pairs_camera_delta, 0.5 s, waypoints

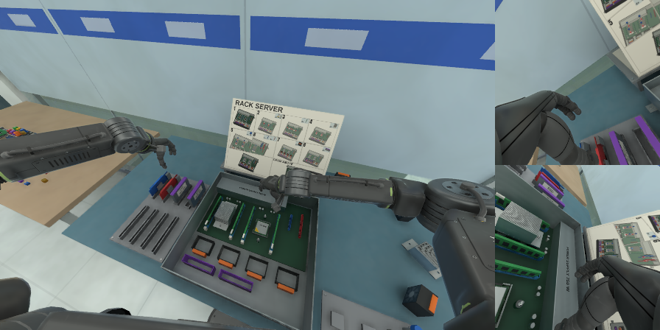R 85 115 632, 10 63 77, -63 -56 54, 70, tips 12 -2 104, 20 81 106, 5 81 105, -8 34 55, -18 33 50. L -290 -22 606, 0 69 72, -8 72 -69, 58, tips 13 -4 105, 20 -75 105, 6 -74 105, -8 -34 56, -18 -33 50. Base. Camera 638, 0 -69 -72

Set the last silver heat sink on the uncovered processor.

R: position x=+1 y=+0 z=-1 thumb thumb_x=+0 thumb_y=+0 thumb_z=+0 index index_x=+0 index_y=+0 index_z=+0 middle middle_x=+0 middle_y=+0 middle_z=+0 ring ring_x=+0 ring_y=+0 ring_z=+0 little little_x=+0 little_y=+0 little_z=+0 | L: position x=+0 y=+1 z=-1 rotation rx=-0.1 ry=+0.1 rz=+0.3 grip=-1 thumb thumb_x=+0 thumb_y=+0 thumb_z=+0 index index_x=+0 index_y=+0 index_z=+0 middle middle_x=+0 middle_y=+0 middle_z=+0 ring ring_x=+0 ring_y=+0 ring_z=+0 little little_x=+0 little_y=+0 little_z=+0 | base forward=-48 left=+43 turn_left=-9.2
